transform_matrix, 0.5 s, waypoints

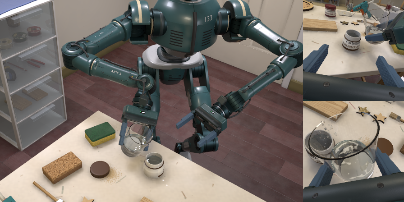R 573 -292 71, 73 -28 -63, -10 -95 31, 74. L 560 -102 89, 45 -86 -25, -89 -46 -1, 97. Camera 1390 -421 893, -77 17 -61, 17 98 6
right matrix: 0.679 -0.098 0.728 0.573 0.166 -0.945 -0.282 -0.292 0.715 0.312 -0.625 0.071; gripper: 0.074
left matrix: 0.111 -0.887 0.449 0.560 -0.223 -0.462 -0.858 -0.102 0.969 -0.005 -0.249 0.089; gripper: 0.097

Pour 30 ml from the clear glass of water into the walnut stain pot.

right matrix: 0.480 -0.147 0.865 0.574 -0.003 -0.986 -0.165 -0.307 0.877 0.077 -0.474 0.059; gripper: 0.065
left matrix: 0.110 -0.887 0.449 0.560 -0.223 -0.463 -0.858 -0.102 0.969 -0.005 -0.248 0.089
